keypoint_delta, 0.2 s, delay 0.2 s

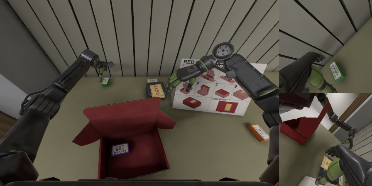R 199 376 349, -14 99 -2, -98 -14 -14, 91, tips 15 -6 124, 21 99 125, 4 100 125, -13 100 122, -28 99 105. L -261 456 571, -19 98 2, -7 1 -100, 96, tips 15 12 123, 21 -105 124, 4 -106 125, -12 -107 121, -28 -104 102. Base. Head 0 49. Camera 1332, 0 75 66, 100 0 0

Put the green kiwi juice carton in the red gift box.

R500500499504500501495499500t500499500m500500500r500500500l500500500 L504516510492499501498500500t500499500i500500500m500500500r500501501l500500500 E501500
